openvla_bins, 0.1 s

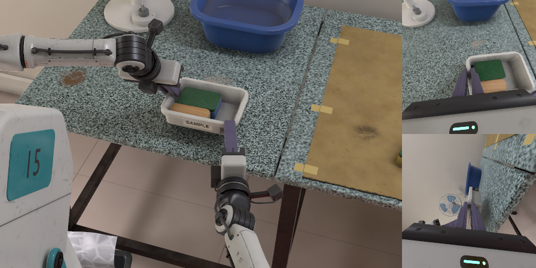R 64 -11 1326, -1 -70 71, 0 71 70, 11. L -70 -104 1417, 26 21 94, 95 14 -30, 12. Camera 1004, 0 -71 -70

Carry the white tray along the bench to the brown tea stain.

113 129 127 128 128 128 0 113 128 128 128 128 128 0
